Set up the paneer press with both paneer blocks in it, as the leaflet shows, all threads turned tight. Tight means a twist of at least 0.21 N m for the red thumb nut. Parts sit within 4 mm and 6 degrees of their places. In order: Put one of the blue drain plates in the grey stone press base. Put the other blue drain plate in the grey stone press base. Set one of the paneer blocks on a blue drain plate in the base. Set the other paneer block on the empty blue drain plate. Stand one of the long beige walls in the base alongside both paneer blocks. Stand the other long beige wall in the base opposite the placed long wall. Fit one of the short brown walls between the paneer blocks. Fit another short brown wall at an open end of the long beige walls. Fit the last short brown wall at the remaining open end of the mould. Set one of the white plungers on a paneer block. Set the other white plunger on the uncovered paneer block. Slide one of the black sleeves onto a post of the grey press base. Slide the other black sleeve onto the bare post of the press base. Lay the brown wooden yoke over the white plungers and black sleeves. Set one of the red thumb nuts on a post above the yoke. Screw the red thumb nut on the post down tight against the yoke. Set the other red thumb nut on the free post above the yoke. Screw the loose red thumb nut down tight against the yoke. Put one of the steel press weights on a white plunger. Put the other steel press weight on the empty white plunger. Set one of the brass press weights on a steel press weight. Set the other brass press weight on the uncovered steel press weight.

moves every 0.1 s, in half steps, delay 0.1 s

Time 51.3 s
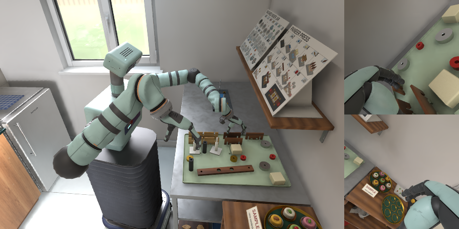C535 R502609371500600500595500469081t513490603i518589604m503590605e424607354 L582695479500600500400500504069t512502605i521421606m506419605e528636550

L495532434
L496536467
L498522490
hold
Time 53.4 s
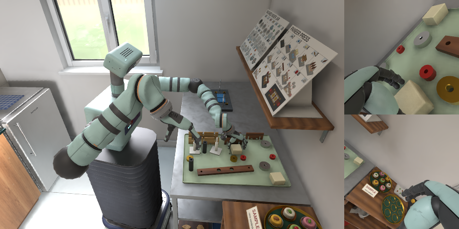C535 R502609371500600500595500469081t513490603i518589604m503590605e424607354 L582709466500600500400500503069t512502605i521421606m506419605e529645534

hold
hold
L496500502t500495500i499505500m500505500
Lt500489500i499510500m500511500
Lt500488500i500511500m500512500
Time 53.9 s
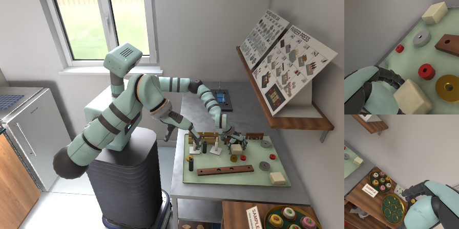C535 R502609371500600500595500469081t513490603i518589604m503590605e424607354 L581710466500600500400500503067t513501605i520422606m506420605e529646534

L499498503t500498500i500500499m500501500
Lt500496500i500501500m500501500
hold
Lt500495499i500503500m500503499
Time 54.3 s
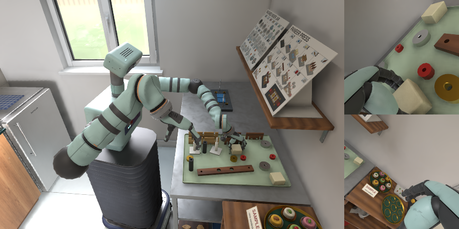C535 R502609371500600500595500469081t513490603i518589604m503590605e424607354 L581710466500600500400500503051t513492605i520429605m506428606e529646534

L499494503t500495500i500503500m500503500
L498476501i500504500m500504500
L497452503t500495500
L498428516
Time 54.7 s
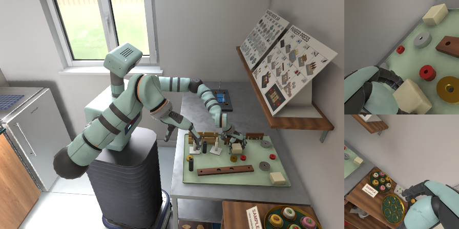C535 R502609371499600500595501469081t513490603i518589604m503590605e424607354 L581707466500600500400500503048t512491605i520430605m506430606e529645534

L499412533t501494500
L502416560
L503432582
L503450597
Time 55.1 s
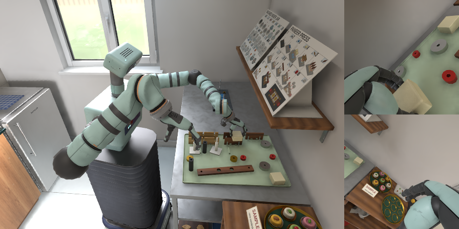C535 R502609371500600500595500470081t513490603i518589604m503590605e424607354 L582690475501600500400501503047t513490605i520431605m506430606e529636543

L505466607501502502500e476476585
L504476609e469482585
L504478609500502500500e465486581
L504478609e462486573
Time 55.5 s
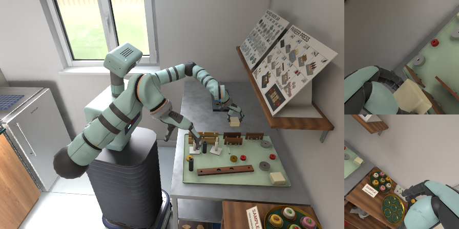C535 R502609371500600500595500469081t513490603i518589604m503590605e424607354 L583683499500600500400500504047t513490605i520431605m506430606e523630562

L503478608
L502478606501502502500
L503478608
L505478607500502500500
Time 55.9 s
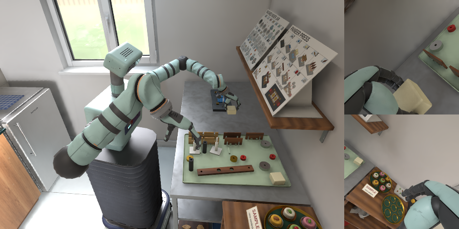C535 R502609371500600500595500469081t513490603i518589604m503590605e424607354 L584679523500600500400500506047t513490605i520431605m506430606e513627579

L504480605
L504478605
L505476607
L502478606502502499500
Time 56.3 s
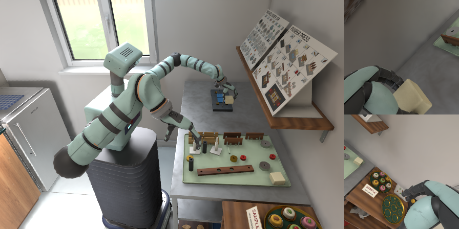C535 R502609371500600500595500469081t513490603i518589604m503590605e424607354 L586675546500600500400500507047t513490605i520431605m506430606e502624590

L502478606t499495499
L504478605500502500500
L504478605
L502478606
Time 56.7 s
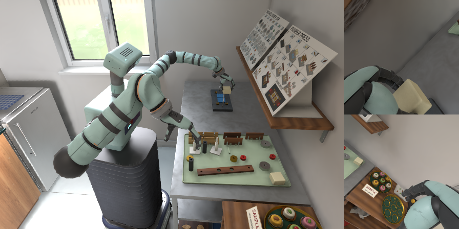C535 R502609371500600500595500469081t513490603i518589604m503590605e424607354 L587671570500600499400500508047t512490604i520431605m506430606e494622596

L502480606503502501500
L504482605
L503490603502502499500
L502512600
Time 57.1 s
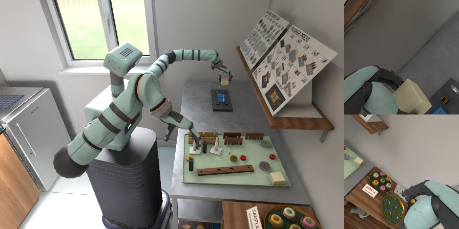C535 R502609371500600500595500469081t513490603i518589604m503590605e424607354 L588667594500600500400500509047t512490604i520431605m506430606e492623597

L502538589502502499500
L502566565e526532491
L502590539t501496500e522534490
L498598516
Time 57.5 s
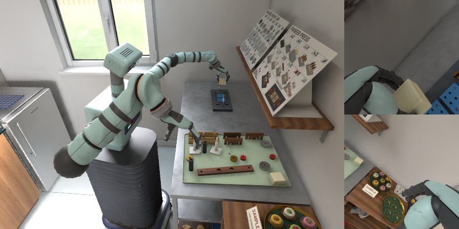C535 R502609372500600500595500469081t513490603i518589604m503590605e424607354 L589679612500600500401500511047t512490604i520431605m506430606e496628596

L497594503
L496574500
L495550498
L497524497
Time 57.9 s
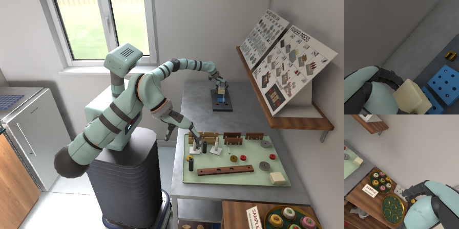C535 R502609372500600500595500469081t513490603i518589604m503590605e424607354 L589699613500600500401500510047t513490604i520431605m506430606e499636595

hold
Lt501494500i500504500m500504499
hold
hold
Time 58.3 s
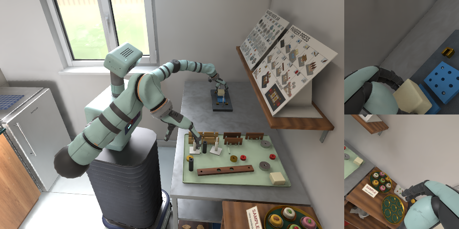C535 R502609372500600500595500469081t513490603i518589604m503590605e424607354 L589701613500600500401500510047t513490604i520431606m506431605e499638595

L497496499
L497496497
L496494495
hold
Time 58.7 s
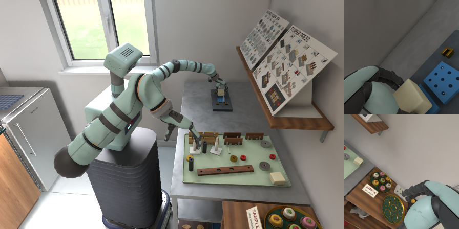C535 R502609372499600500595500469081t513490603i518589604m503590605e424607354 L589701613500600500401500510046t513490605i520431606m506431605e499638595

hold
hold
L497500499496500500500
L498504501494500501500
L498504501
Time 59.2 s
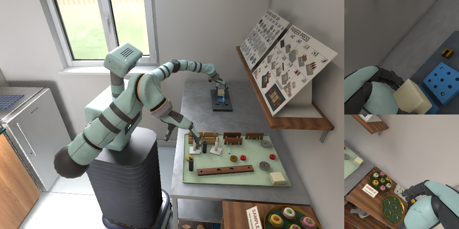C535 R502609371500600500595500469081t513490603i518589604m503590605e424607354 L589701613500600499401500510046t513490605i520431606m506431605e499638595

L497504499
hold
L497498497e503512501
hold
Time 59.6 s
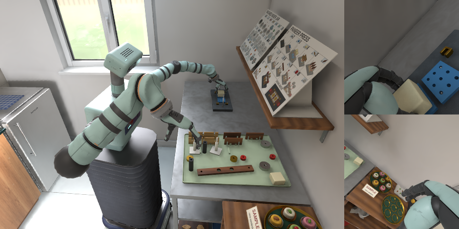C535 R502609372499600500595500469081t513490603i518589604m503590605e424607354 L589703613500600498401500510046t513490605i520431606m506431605e500640595

L496496500500500500500
hold
hold
Lt500495500i499502500m500502500
L497496499t500498500i500501500m500501500
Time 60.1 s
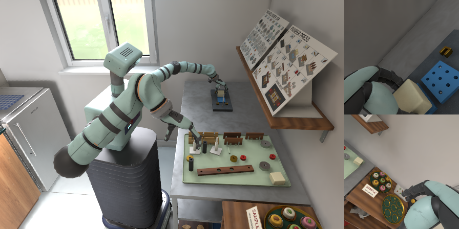C535 R502609372499600500595500469081t513490603i518589604m503590605e424607354 L589703613500600498401500511046t513490605i520431606m506431605e499641595

Lt500501500i500499500m500499500
Lt500501500i500499500m500499500
Lt500502500i500498500m500498500
Lt500502500i500497500m500497500
Lt500506500i500494500m500494500
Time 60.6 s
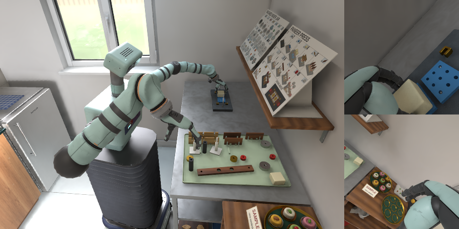C535 R502609372500600500595500469081t513490603i518589604m503590605e424607354 L589703613500600498401500511050t513492605i520429606m506429605e499641595

L497494499t500508500i500493500m500493500
L497478497t500506500
L491458493
L476438484
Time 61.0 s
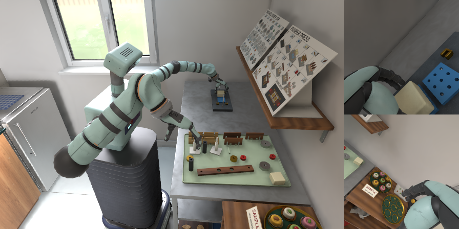C535 R502609372499600500595501469081t513490603i518589604m503590605e424607354 L589700612499600498401500510064t513499605i520422606m506422605e499640595

L459426472
L448424461
L440426456
L436430454
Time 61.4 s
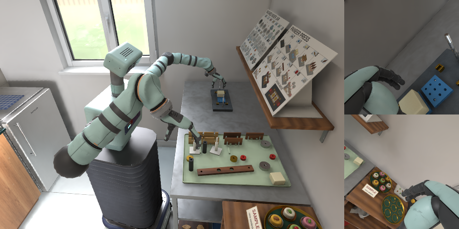C535 R502609372499600500595500469081t513490603i518589604m503590605e424607354 L578684605500600498401500510065t513500605i520422606m506422605e484623601

L438436453
L443446455
L451460462
L471478478
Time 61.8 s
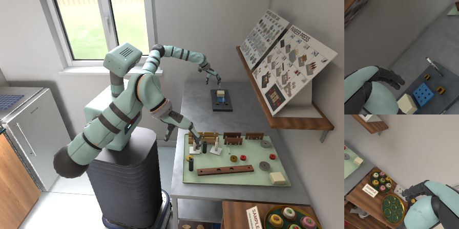C535 R502609371499600500595501469081t513490603i518589604m503590605e424607354 L567673596500600498401500510065t513500605i520422606m506422605e474614602

hold
L497498499
hold
hold
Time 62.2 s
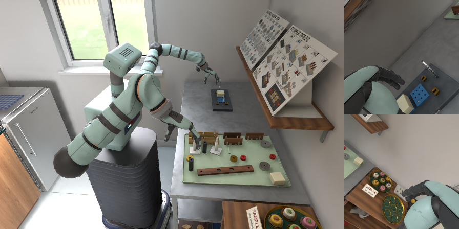C535 R502609371499600500595501469081t513490603i518589604m503590605e424607354 L565672595500600498401500510065t513500605i520422606m506422605e471611602

hold
B500499497
B500498489
B500495477
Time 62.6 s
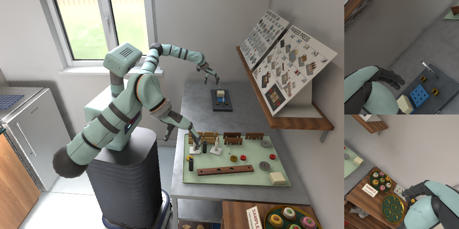C535 R501609371499600500595500469081t513490603i518589604m503590605e424607354 L566672593500600497401500511065t513500605i520422606m506422605e471611602

B501492464
B501490453
B501488444
B500486437
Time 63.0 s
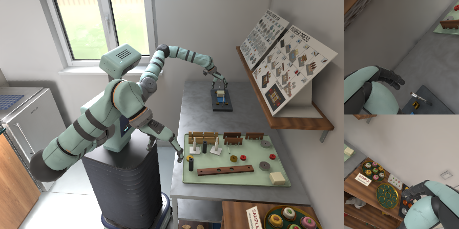C535 R486609358499600500590501457081t513490603i518589604m503590605e409607351 L577672571499600498403500523065t513500605i520422606m506422605e482611592

B500485431
B501485427
B501485426
B500484426
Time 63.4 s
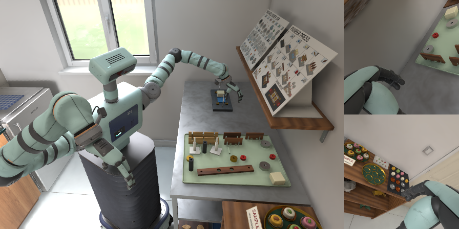C535 R455609340500600500579500439081t513490603i518589604m503590605e380607350 L590672528499600498410500544065t513500605i520422606m506422605e502611570

L498496501 B500484429
B501486434
B501488441
B500489449
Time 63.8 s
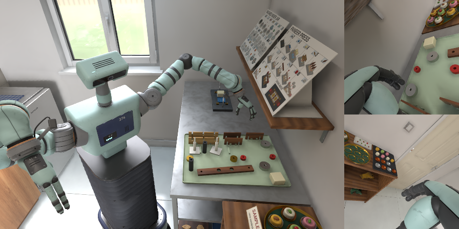C535 R421609329500600500564500423081t513490603i518589604m503590605e349607355 L593672484498600498422500562065t513500605i520422606m506422605e517611544

B500491459
B501494471
B501496483
hold
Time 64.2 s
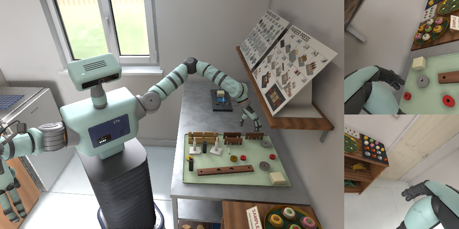C535 R402609326500600500555500417081t513490603i518589604m503590605e332607361 L591672461498600499429500571065t513500605i520422606m506422605e522611527

hold
hold
hold
hold
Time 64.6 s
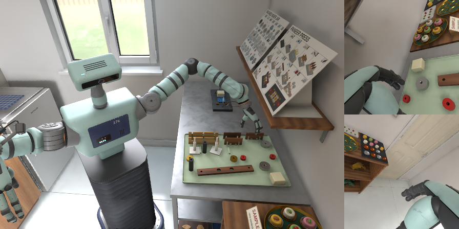C535 R402609326500600500555500416081t513490603i518589604m503590605e330607362 L591672460498600498429500571065t513500605i520422606m506422605e523611525

hold
hold
hold
hold
L495496489500496500500
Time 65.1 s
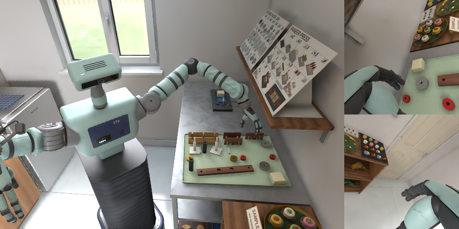C535 R402609326500600500555500416081t513490603i518589604m503590605e331607362 L591672460498600498429500571065t513500605i520422606m506422605e523611525

L491496474500490500500
L488508462500480500500
L488524457502470499500
L491536449502466499500
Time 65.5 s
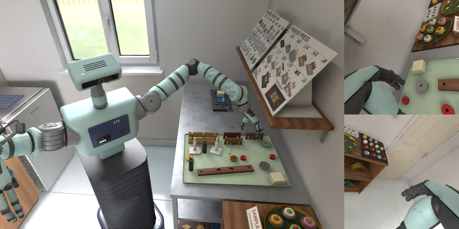C535 R402609326500600500555500416081t513490603i518589604m503590605e331607362 L590673455498600498424499565065t513500605i520422606m506422605e524612523

L495540443500464500500
L508544438499464498500
L524544435499464498500
L538542433499466498500i500499500
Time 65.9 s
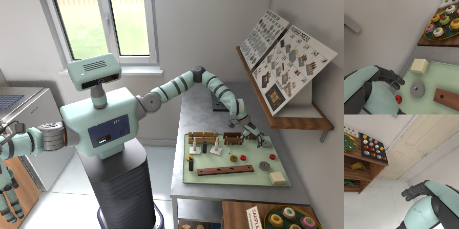C535 R402609326500600500555500416081t513490603i518589604m503590605e331607362 L590683442498600499409499542065t513500605i520422606m506422605e533622516

L552542434501466497500
L563542435501466497500
L567538438501468497500
L563534444501468497500
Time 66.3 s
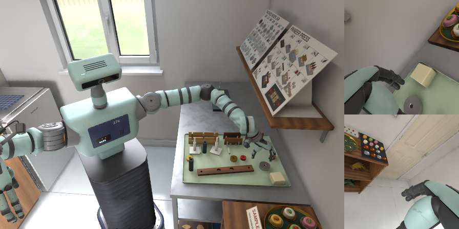C535 R402609326500600500555500416081t513490603i518589604m503590605e331607362 L602693427499600499401499517066t513500605i520421606m506422605e542640496

L555532452501470497500
L542530462499482498500
L529526472
L517512488
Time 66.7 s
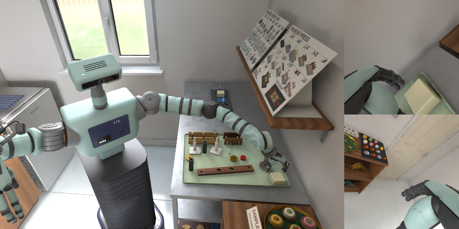C535 R402609326500600500555500416081t513490603i518589604m503590605e330607362 L614701416499600500400499497066t513500605i520421606m506422605e541650472

L504500500
L499496503501500497500
hold
hold
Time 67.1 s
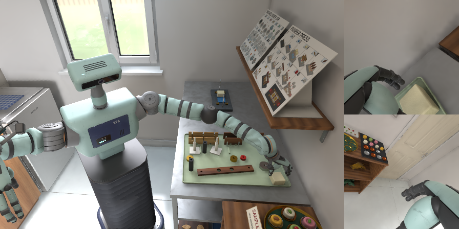C535 R402609326500600500555500416081t513490603i518589604m503590605e330607362 L617703414500600500400500497066t513500605i520421606m506422605e540651466

L497508503
L497518503
L499520503
L499518503
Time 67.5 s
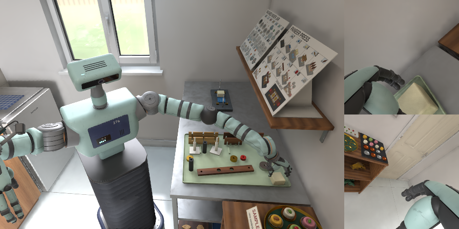C535 R402609326500600500555500416081t513490603i518589604m503590605e330607362 L617705414500600500400500497066t513500605i520421606m506422605e540652466

L497514503
L496510502
hold
hold
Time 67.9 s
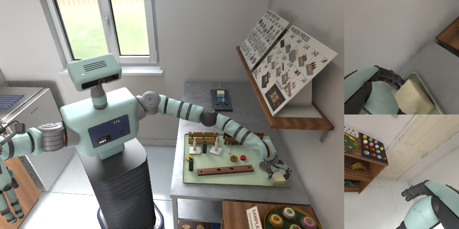C535 R402609326500600500555500416081t513490603i518589604m503590605e330607362 L617709414500600500400500497066t513500605i520421606m506422605e539654465

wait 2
L497496503
hold
L497496503
hold
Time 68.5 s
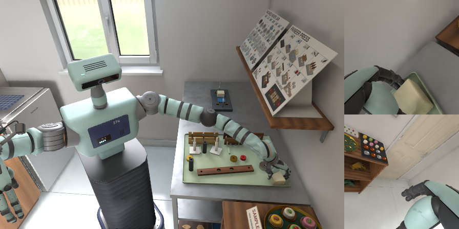C535 R402609326500600500555500416081t513490603i518589604m503590605e330607362 L617710414500600500400500497066t513500605i520421606m506422605e539654465

hold
L496498502t500498500i500501500m499503500
L496500502t500493500i500507500m499508500
Lt500489500i500510500m500510500
Li500509500m500505500
Lt500497500i500503500m500504500
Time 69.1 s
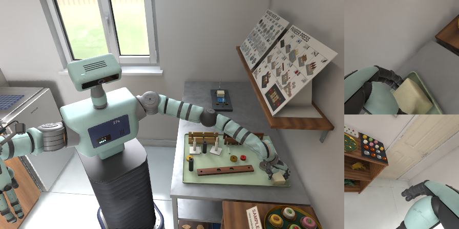C535 R402609326500600500555500416081t513490603i518589604m503590605e330607362 L617710414500600500400500497053t513494605i520427606m505429605e539654465

Lt500500499i500499500m500501500
Lt500496500i500501500m500503500
L496492502t500495500
L494474502t500494500i500503499m500504499
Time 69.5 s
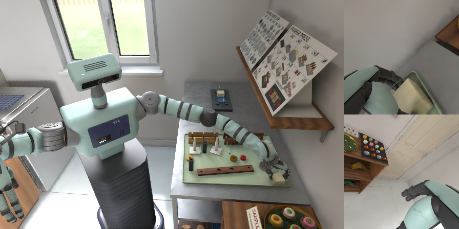C535 R402609326500600500555500416081t513490603i518589604m503590605e330607362 L617710414500600500400500497050t513492604i520430606m505431606e539655465

L491452504e509474516
L473430508m500504499e514460542
L452414514
L436410519t500494500
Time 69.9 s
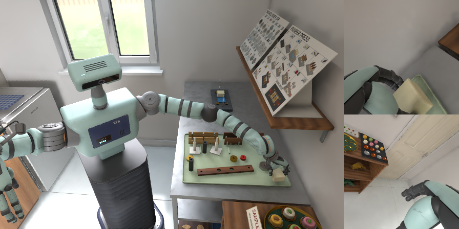C535 R402609326500600500555501416081t513490603i518589604m503590605e330607362 L614701415500600500400500497048t513491605i520431605m505431605e541649471

L428412520
L426416519
L426420519
L431430517
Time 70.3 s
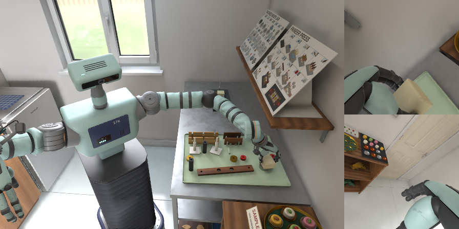C535 R402609326500600500555500416081t513490603i518589604m503590605e330607362 L599683419501600500400501497047t513491605i520431605m505432605e543638486

L441448515
L465470509
hold
hold
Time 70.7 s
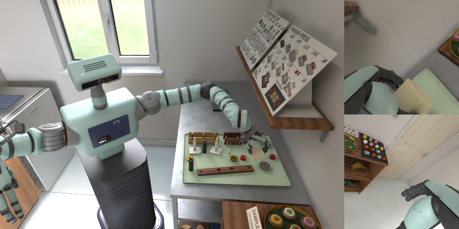C535 R402609326500600500555500416081t513490603i518589604m503590605e331607362 L587672422501600500400501497047t513491605i520431605m505432605e542632493

hold
hold
hold
L497494503 B499501503
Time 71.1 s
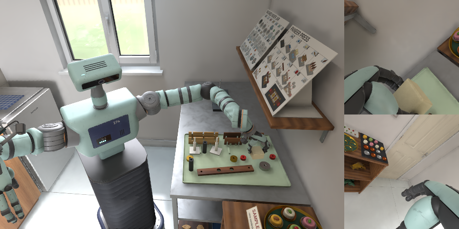C535 R402609326500600500555501416081t513490603i518589604m503590605e331607362 L588672421500600500400500497047t513491605i520431605m505432605e542632493

B495505511
B489511523
B483516535
B478521546
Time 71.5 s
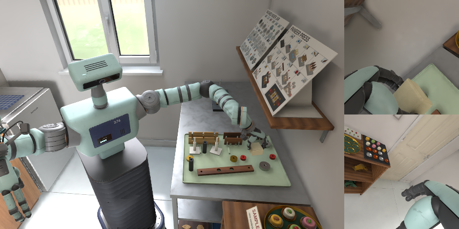C535 R407610328500600501558501418081t513490603i518589604m503590605e335607363 L589672430500600501400500493047t513491605i520431605m505432605e541632502

B474525556
B470528563
B467530569
B465531573
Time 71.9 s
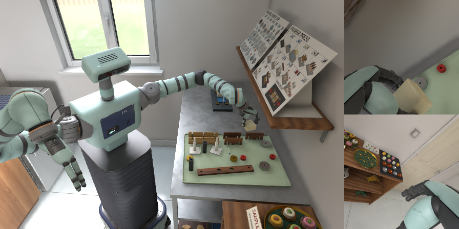C535 R433609347499600500571501429081t513490603i518589604m503590605e355607367 L595672478500600500403500476047t513491605i520431605m505432605e535632539

B464532575
B464532574
L496496500 B465530571
B468528566
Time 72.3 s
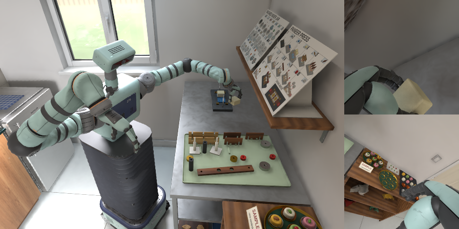C535 R462609377499600500585501447081t513490603i518589604m503590605e382607379 L590672542500600500411500455047t513491605i520431605m505432605e518632587

B472526560
B476523552
B480519541
B486514530
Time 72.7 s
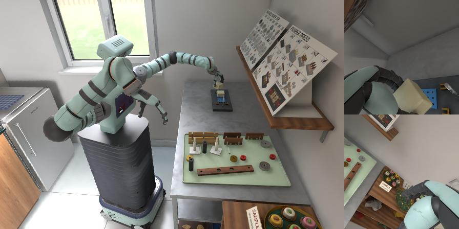C535 R479608406499600500593500464081t513490603i518589604m503590605e401607393 L574672592500600500421500439047t513491605i520431605m505432605e495632623

B492508519
hold
hold
hold
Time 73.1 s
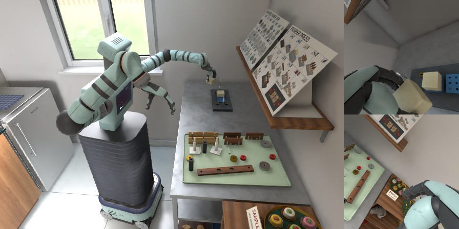C535 R484608417500600500595500470081t513490603i518589604m503590605e407607398 L567672608500600500425500434047t513491605i520431605m505432605e487632634

hold
hold
hold
hold
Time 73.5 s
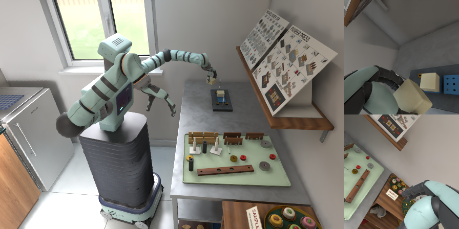C535 R484609416499600500595500470081t513490603i518589604m503590605e406607398 L567672607500600500425500434047t513491605i520431605m505432605e486632634

hold
hold
hold
L507500495500502500500
